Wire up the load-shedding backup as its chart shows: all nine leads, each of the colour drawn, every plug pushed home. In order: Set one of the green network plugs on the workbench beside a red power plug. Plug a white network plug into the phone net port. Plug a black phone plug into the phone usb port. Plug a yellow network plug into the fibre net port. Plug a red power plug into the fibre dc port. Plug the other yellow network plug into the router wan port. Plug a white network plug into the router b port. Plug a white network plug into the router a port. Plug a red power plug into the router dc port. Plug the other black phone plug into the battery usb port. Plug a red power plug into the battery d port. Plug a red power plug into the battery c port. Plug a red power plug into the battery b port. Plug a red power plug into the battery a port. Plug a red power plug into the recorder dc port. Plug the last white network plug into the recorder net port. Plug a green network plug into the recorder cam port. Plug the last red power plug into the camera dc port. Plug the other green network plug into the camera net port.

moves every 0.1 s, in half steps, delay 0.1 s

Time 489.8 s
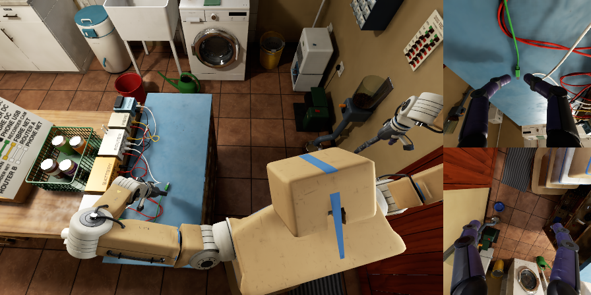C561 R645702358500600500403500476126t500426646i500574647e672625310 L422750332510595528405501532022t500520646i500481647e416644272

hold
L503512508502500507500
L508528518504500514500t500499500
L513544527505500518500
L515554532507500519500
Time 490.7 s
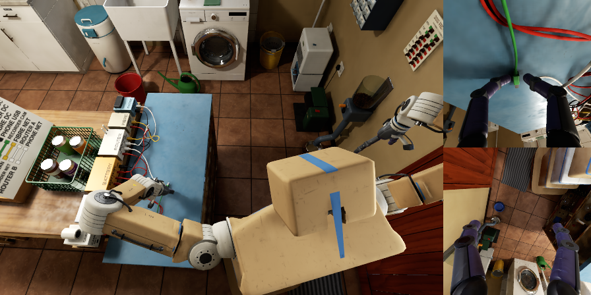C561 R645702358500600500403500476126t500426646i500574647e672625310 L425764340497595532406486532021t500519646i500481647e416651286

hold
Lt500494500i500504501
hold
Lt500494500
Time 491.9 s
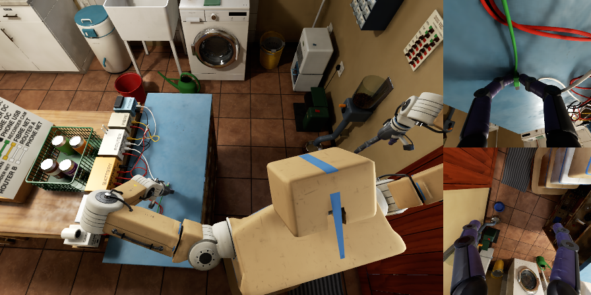C561 R645702358500600500403500476126t500426646i500574647e672624310 L425764340497595532406486532006t500510646i500488646e416652286

Lt500488495i500519492
Lt500492497i500513495
L500496497t500491496i500515494
L500480497t500486494i500520491e506484500
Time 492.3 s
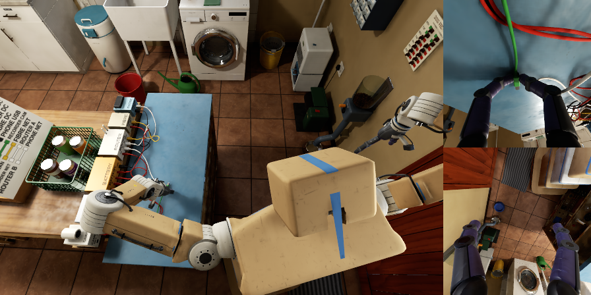C561 R645702358500600500403500476126t500426646i500574647e672625310 L425764340497595532406486532007t500511646i500487646e416652286

L498460493500496497500t500489495i500517493
L494440476496482486500
L487428457493464475500t500488494i500519491
L480428438495448463500t500485493i500523489
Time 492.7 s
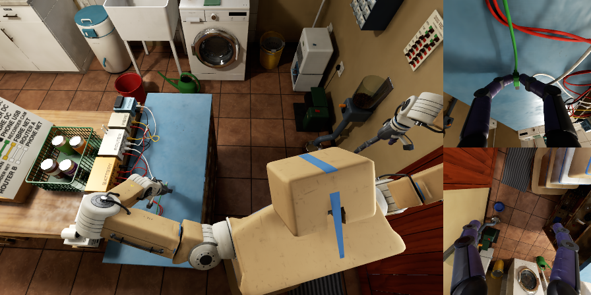C561 R645702358500600500403500476126t500426646i500574647e672625310 L424757338499595531404490527007t500510646i500487646e416647281

L474436424497438458500t500483491i500526487e502484382
L466452420501434456500t500481490i500529484e513484391
L456466419506430457500t500478488i500532481e522482402
L448478417512428460500t500477486i500535478
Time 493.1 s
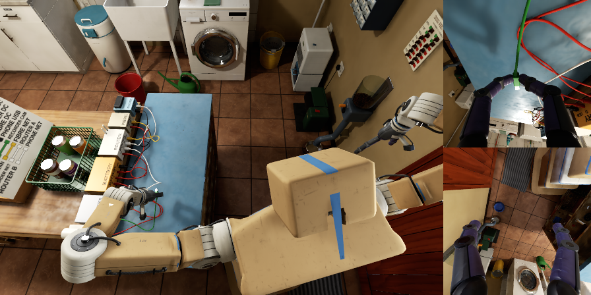C561 R645702358500600500403500476126t500426646i500574647e672625310 L419744323513594533403518485006t500510645i500487646e417643257

L445488417515428465500
L442492415519428469500t500479489i500532482
L442496415524428473500t500483492i500528486
L443500416528430474500t500486493i500525488
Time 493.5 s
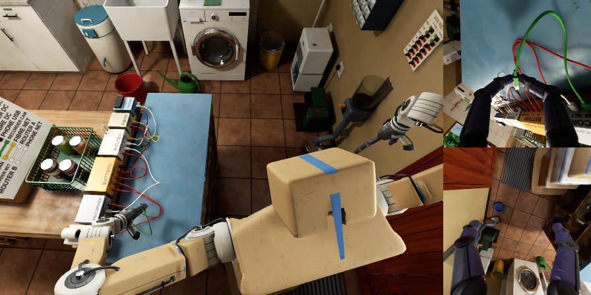C561 R645702358500600500403500476126t500426646i500574647e672624310 L407741307515585551432546443005t500509645i500487646e423641238

L443508416534432474500t500483491i500528485
L441518416544434474500t500480489i500531482
L441526419551438475500t500478488i500534480
L446532431553448480500t500477487i500536478
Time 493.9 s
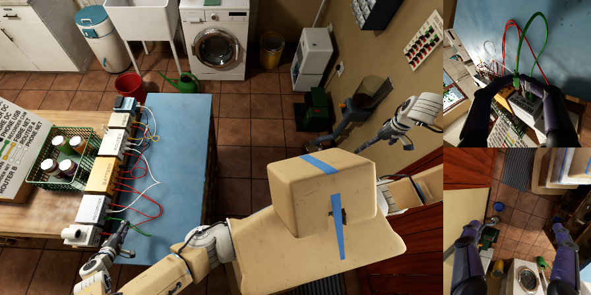C561 R645702358500600500403500476126t500426646i500574647e672624310 L394742290498567574475572435006t500510645i500487646e430650221

L449536442551456484500
L454538462549470487500e546658460
L458540482545482491500e551668484
L461536495541488496500e539654513
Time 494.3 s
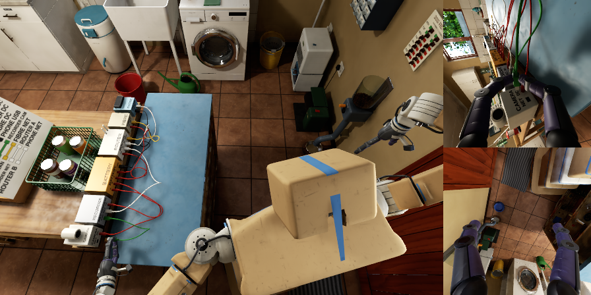C561 R645702358500600500403500476126t500426646i500574647e672624310 L382749278479536591503593464005t500509645i500488646e437680209

L470528503534494498500e517616536
L479518506523496499500e505572534
hold
Lt500482491i500529484
